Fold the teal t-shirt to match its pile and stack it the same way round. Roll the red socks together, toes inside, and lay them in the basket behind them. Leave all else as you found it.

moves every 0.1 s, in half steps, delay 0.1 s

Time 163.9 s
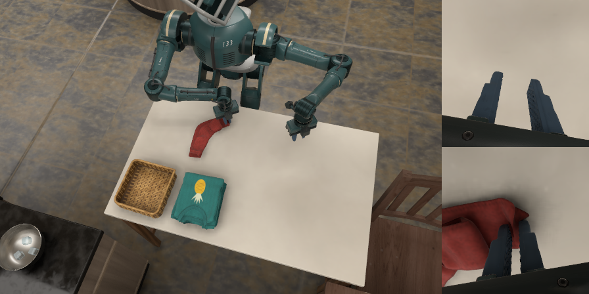C562 R479852466500600500595500531009e404793476 L554817421500600500595500531030e598778480

R496504499500500500497
R498504501500500500497
hold
hold
R498492501503500495500
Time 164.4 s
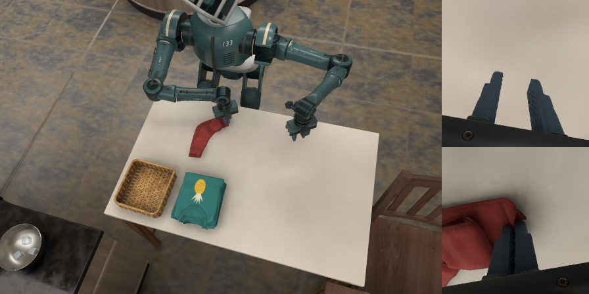C562 R478852466501600499595500531003e403793476 L554817421500600500595500531030e598778480

R498482501505500488504
R495476497507500481500
R493474496507498475500
R488474495509498472500
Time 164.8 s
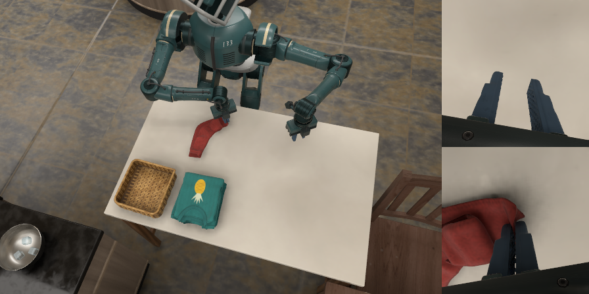C562 R477848466510599503595489531003e396794479 L554817421500600500595500531030e598778480

R486476496510496472500
R482480495510496472500
R479484494512494469500
R479488494512494469500
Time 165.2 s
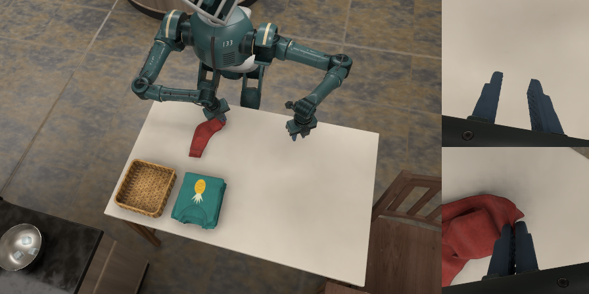C562 R474844465528596509590470531003e388797483 L554817421500600500595500531030e598778481

R479492492512496469500
R479498492510496472500
R479502492510496472500
R479506494511494474500
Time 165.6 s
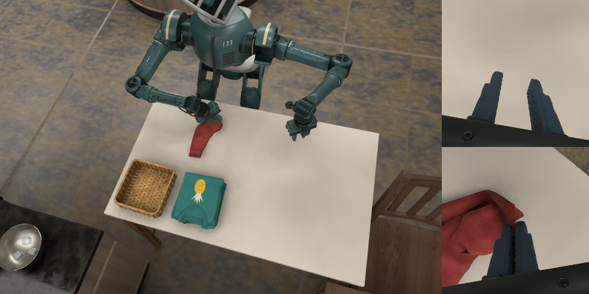C562 R470842463548586518580449531003e379804490 L554817421500600500595500531030e598778480

R482510495511496474500
R484514496510498476500
R486516496510498478500
R490516495509500481500
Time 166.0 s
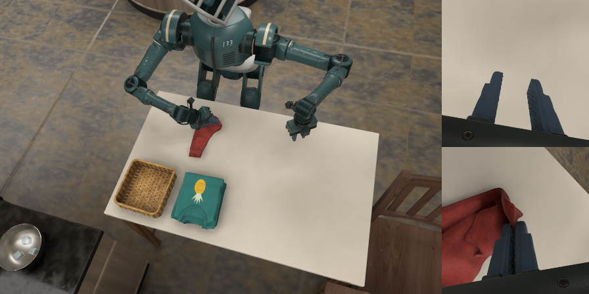C562 R466844462563574526568432529003e374811496 L554817421500600500595500531030e598778480

R493516496506500486500
R496514499503500491500
R498512501503500495500
hold
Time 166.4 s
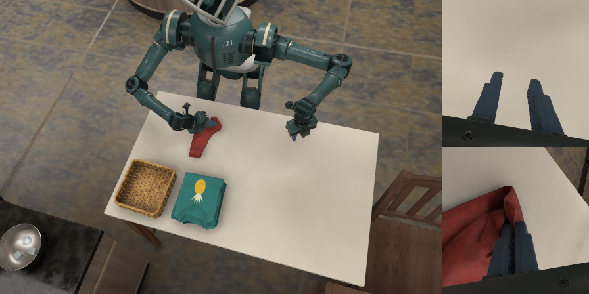C562 R464847462570565530560424526003e374815500 L554817421500600500595500531030e598778480

hold
hold
R502496499500498500511
R502492501500496500500
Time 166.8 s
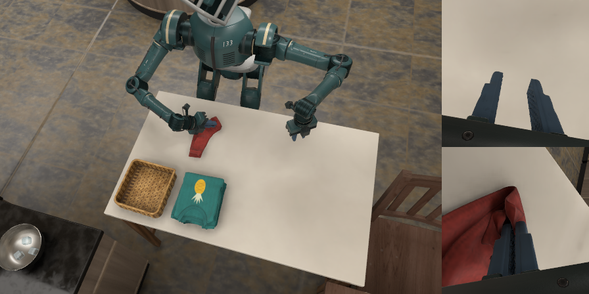C562 R464848462571564530559423525003e374816500 L554817421500600500595500531030e598778480

R500492500
R495492497
R488490495
R483488492e491484498
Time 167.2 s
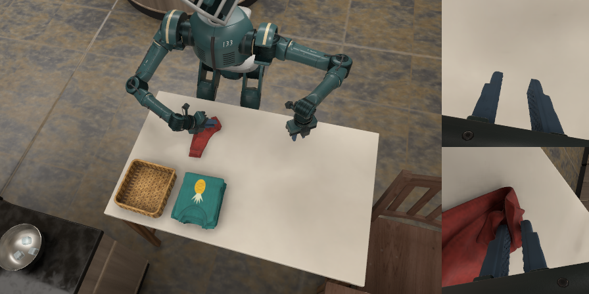C562 R463846461570564531558423526014e374815499 L554817421500600500595500531030e598778480

R478486490497500505500
R476482490495500512500
R481474491491500519500
R486472494490500522500
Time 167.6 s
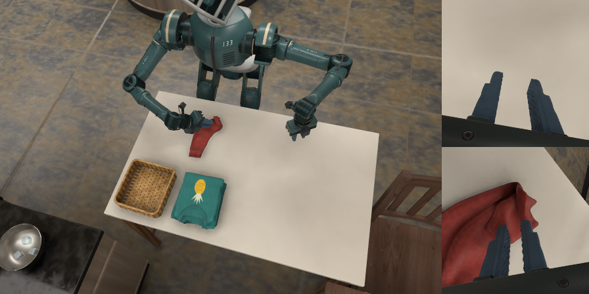C562 R459843460567569529563427528014e372811499 L554817421500600500595500531030e598778480

R493482496494500514500
R498492499
hold
hold
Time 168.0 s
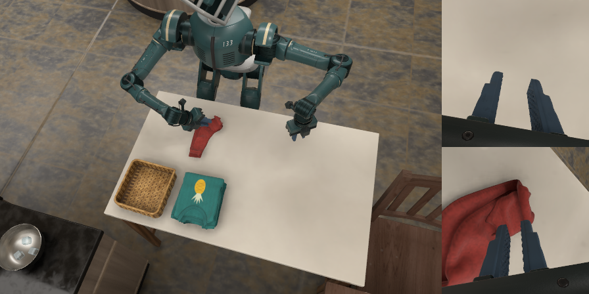C562 R458839459560575527569434530014e371806497 L554817421500600500595500531030e598778480

R502492501494500514528
R503484503488500529500
R510482505483500534500
R512488507483500534500
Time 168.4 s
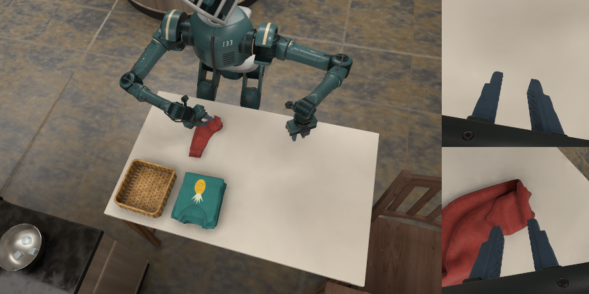C562 R459837459547586520578448535038e373800493 L554817421500600500595500531030e598778480

R515494508486500536500
R517496508486500536500
R517500508485500534500
R514504506485500534500
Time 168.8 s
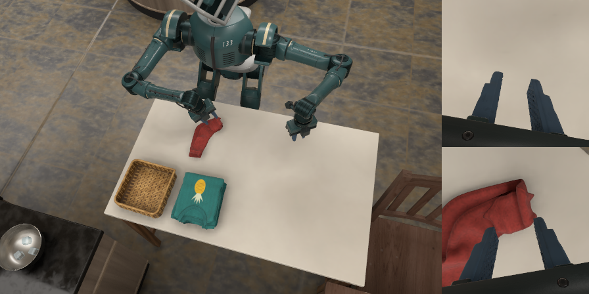C562 R462836461524597510588474539042e381791485 L554817421500600500595500531030e598778480

R512506507486500536500
R514506506484500536500
R512508505483500534500
R507510504485500534500
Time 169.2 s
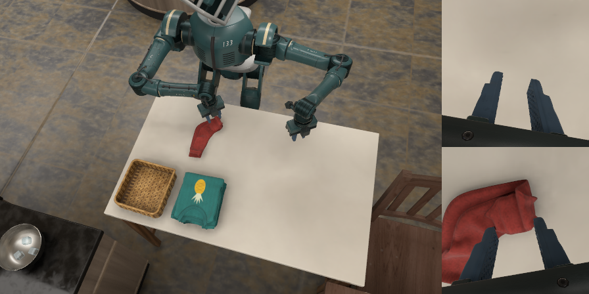C562 R465837462501600500591499541042e389786480 L554817421500600500595500531030e598778480

R505510503486500531500
R505508503488500529500
R502504501491500519500
hold
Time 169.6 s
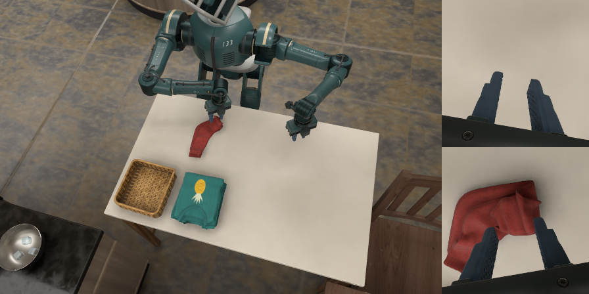C562 R466839463479597491589523540042e401781476 L554817421500600500595500531030e598778480

R500500500500500500500
hold
hold
hold
R524506512499500502504
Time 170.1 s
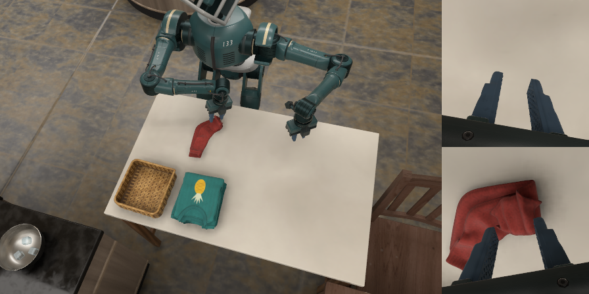C562 R466839462478597490589524539042e403781475 L554817421500600500595500531030e598778480

R549514523498500507500e557500489
R554526526497500509500e570502490 L502500499
R541536519497500509500
R524536512
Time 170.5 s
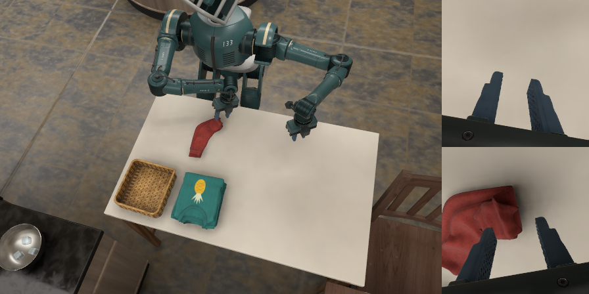C562 R474842466474596488588528539046e413781474 L554817421500600500595500531030e598778481

R509530503
R493520496
R481510491
R471504488
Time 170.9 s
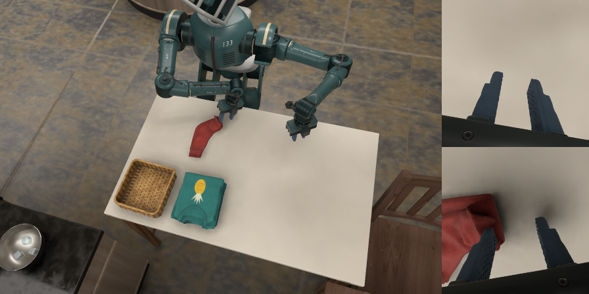C562 R476848467472595488587531539046e417784474 L554817421500600500595500531030e598778480

R469502486
R471502488499500498500
R476502488501500496500
R478504490502500493500
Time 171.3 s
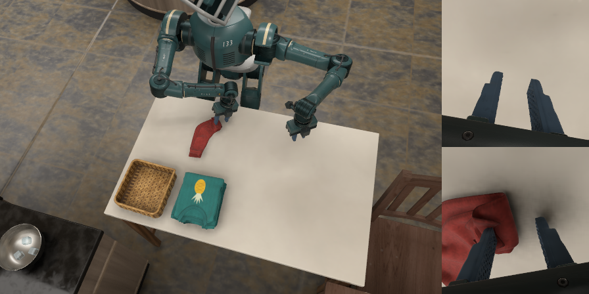C562 R470849465473595488587530539046e411784474 L554817421500600500595500531030e598778480

R481506493504500493500
R488508495505500490500
R494508495505500488500
R498508499503500491500
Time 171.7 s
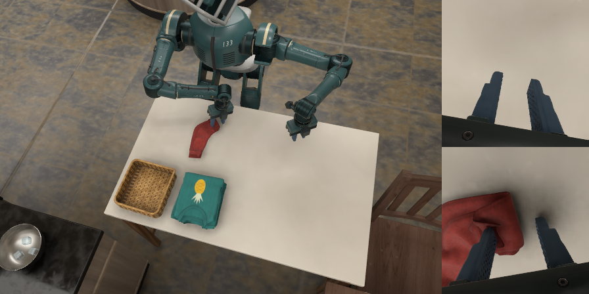C562 R466850463478597490589524539046e404785475 L554817421500600500595500531030e598778480

R500508500503500495500
hold
hold
R500504500500500500493
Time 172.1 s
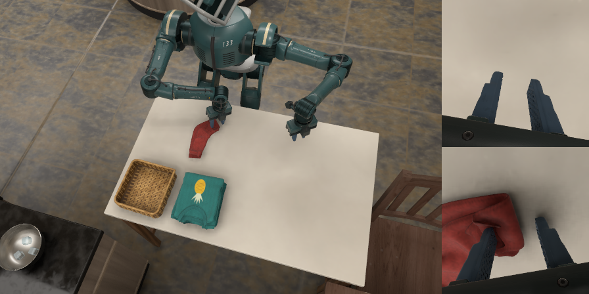C562 R466851463483598492590519540046e402786476 L554817421500600500595500531030e598778480

hold
hold
R500504500501500498493
hold
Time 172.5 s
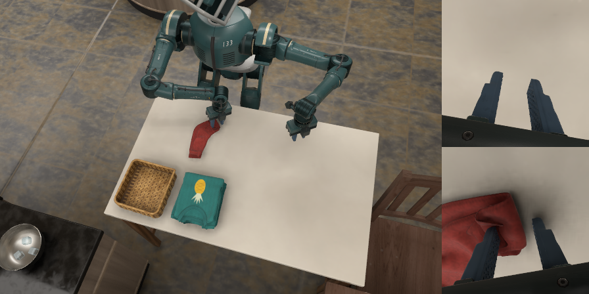C562 R466851463483598492590519540033e401786476 L554817421500600500595500531030e598778480

R501504502500500500493
R502504501500500500500
R502506501502500499493
hold
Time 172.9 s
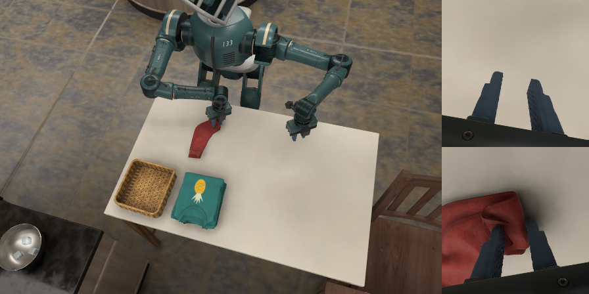C562 R466851462482598492590519540020e401786476 L554817421500600500595500531030e598778480

R501506502502500499493
hold
R502506501499500498494
hold
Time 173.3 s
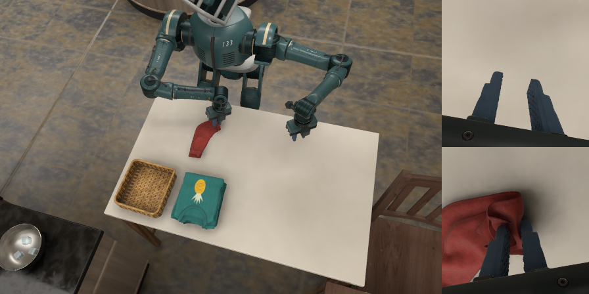C562 R466851462482598492590519540011e401786476 L554817421500600500595500531030e598778480

R501506502502500499497
hold
R501508504502500499497
hold
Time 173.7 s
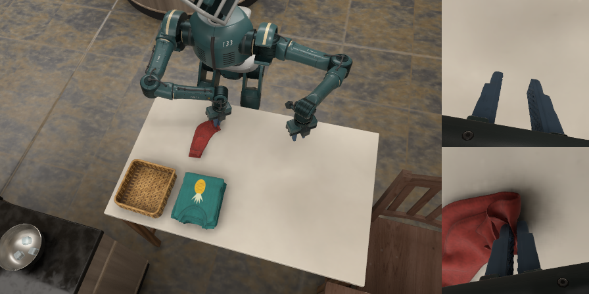C562 R466851462483598492590519540005e401786476 L554817421500600500595500531030e598778480

hold
R498506501
R493506498
R489506497500500500504
R486506496500500500500
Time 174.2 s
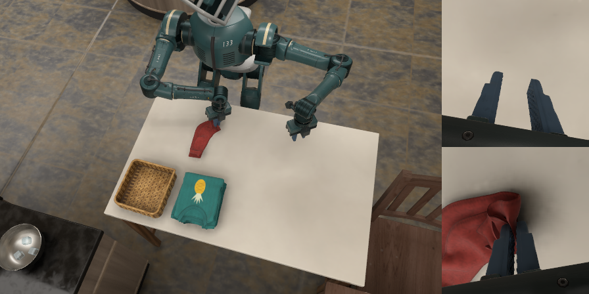C562 R465850462483598492590519540005e401786476 L554817421500600500595500531030e598778480

R486504494
R486504494
R488504495
hold
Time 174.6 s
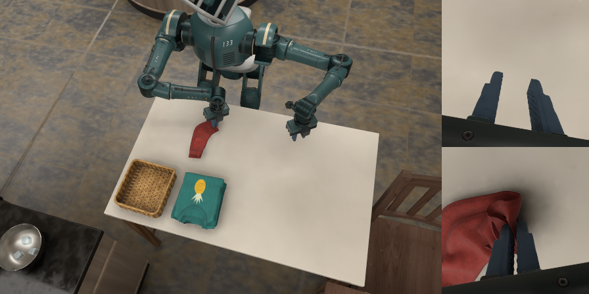C562 R463850461483598492590519540005e398786477 L554817421500600500595500531030e598778480

hold
hold
R498494499505498490500
R495482497509494481500
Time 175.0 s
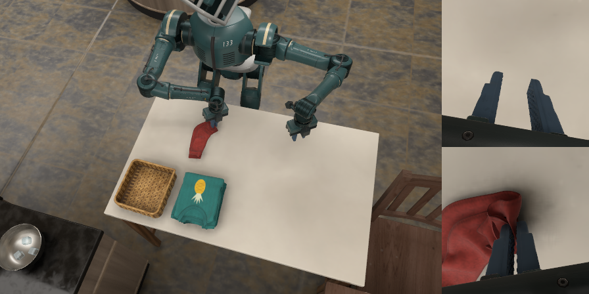C562 R462850461484598492590518540005e398786477 L554817421500600500595500531030e598778480

R493478496510492476500
R493478498512492476500
R493480496512494478500
R492480494512494478500
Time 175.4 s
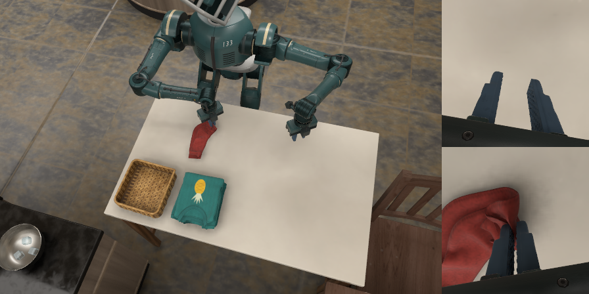C562 R461846460501600500589499545005e389787480 L554817421500600500595500531030e598778480

R491484492512492478500
R489486493514492477500
R488488493514494477500
R489492493514494477500
